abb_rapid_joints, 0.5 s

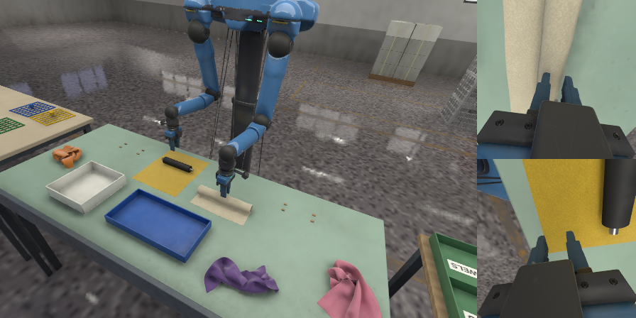R joints 14 -23 114 0 -91 -104, 283 -265 51, 0 0 -100, 100 0 0, 32. L joints -6 7 86 0 -93 -85, 477 177 53, 0 0 -100, -100 0 0, 22. Torso joints 790. Base. Camera 1198 520 824, -75 -31 -58, -42 90 8
T_ROB_R: MoveAbsJ [13.8,-23.4,114.4,0.2,-90.7,-103.7], vmax, fine, tool0;
T_ROB_R: g_MoveTo 31.9;
T_ROB_L: MoveAbsJ [-5.6,6.7,86.1,-0.1,-92.6,-84.5], vmax, fine, tool0;
T_ROB_L: g_MoveTo 22.0;
Set_torso [789.6];
Set_base [0.0,0.0,0.0];

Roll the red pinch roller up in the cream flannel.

T_ROB_L: MoveAbsJ [-5.3,10.8,80.1,-0.1,-90.8,-84.8], vmax, fine, tool0;
